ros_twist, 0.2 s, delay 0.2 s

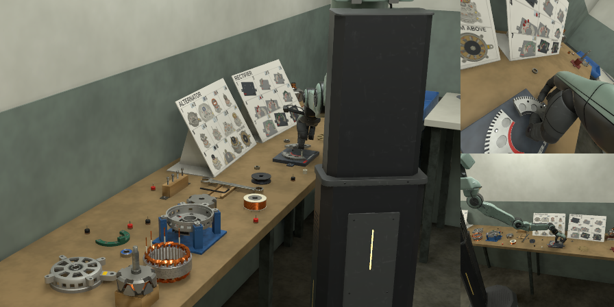R 858 -5 30, -1 10 -100, 99 -16 -2, 19, tips 23 30 129, 24 82 130, 8 54 75, -14 51 67. Base. Camera -1744 479 884, 95 -8 -32, -8 -100 0

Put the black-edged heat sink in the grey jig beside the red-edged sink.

twist: {linear: {x: -0.013, y: 0.006, z: -0.029}, angular: {x: 0.00, y: -0.04, z: -0.04}}
gripper: {position: 0.004}
thumb: {thumb_x: 0.000, thumb_y: 0.000, thumb_z: 0.000}
index: {index_x: 0.000, index_y: 0.000, index_z: 0.000}
middle: {middle_x: 0.000, middle_y: 0.000, middle_z: 0.000}
ring: {ring_x: 0.000, ring_y: 0.000, ring_z: 0.000}
cmd_vel: {linear: {x: 0.000, y: 0.000}, angular: {z: 0.00}}
